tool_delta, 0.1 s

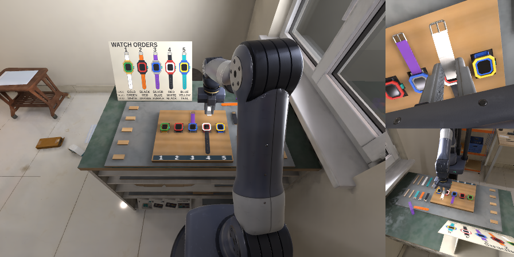R 76 565 543, 0 100 0, 100 0 -1, 19. Base. Head 0 52. Camera 1522, 0 79 62, 100 0 0

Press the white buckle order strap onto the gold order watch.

R499438499501500500492 B500500500 E500500
